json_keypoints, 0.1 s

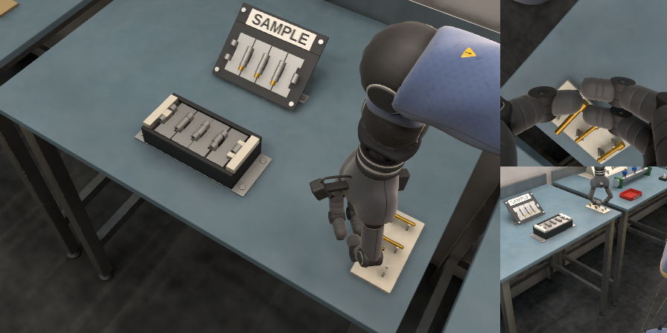R 630 -265 69, -8 2 -100, 89 45 -7, 0, tips 0 -13 158, 15 6 158, -15 10 160. Camera 216 -222 776, 57 17 -81, 30 -95 1
{"arm": {"points": [639.8, -266.7, 188.5, 621.1, -269.0, 69.6, 638.9, -260.0, 68.3], "thumb": [0.0, -12.5, 158.0], "index": [15.2, 6.4, 157.9], "middle": [-15.2, 10.2, 159.7]}}

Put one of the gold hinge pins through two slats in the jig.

{"arm": {"points": [651.4, -210.4, 205.3, 633.5, -216.7, 86.3, 649.0, -204.0, 85.0], "thumb": [0.0, -9.5, 155.9], "index": [15.2, 6.2, 157.9], "middle": [-15.2, 6.2, 157.7]}}
